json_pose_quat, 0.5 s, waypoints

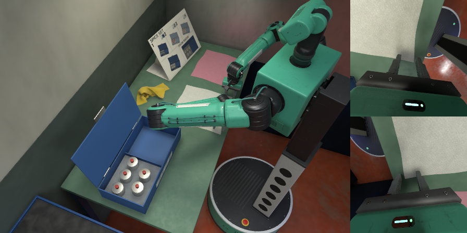R 380 -139 881, -1 -1 -100, 94 34 -1, 40. L 287 106 882, 0 1 -100, -94 -34 0, 40. Base. Camera -140 946 2135, 41 -46 -78, -75 -66 -1
{"right": {"position": [0.380, -0.139, 0.881], "rotation": [0.003, -0.575, -0.818, 0.006], "gripper": 0.040}, "left": {"position": [0.287, 0.106, 0.882], "rotation": [0.001, -0.818, 0.576, 0.003], "gripper": 0.040}, "base": [0.000, 0.000, 0.000]}

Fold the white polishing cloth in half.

{"right": {"position": [0.381, -0.140, 0.863], "rotation": [0.002, -0.574, -0.819, 0.003]}, "left": {"position": [0.286, 0.106, 0.863], "rotation": [0.002, -0.814, 0.581, 0.002]}}
